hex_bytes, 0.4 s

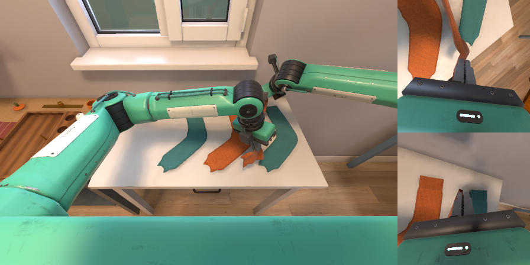R 291 459 552, 5 82 57, 89 -30 35, 3. L 191 455 280, 35 93 -7, 67 -30 -68, 3. Base. Head 0 53. Camera 1376, 0 80 60, 100 0 0

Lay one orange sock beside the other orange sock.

7F75E09DF6E1797729F5C6BC5CE96E68A7E07ABF6F800800800800800
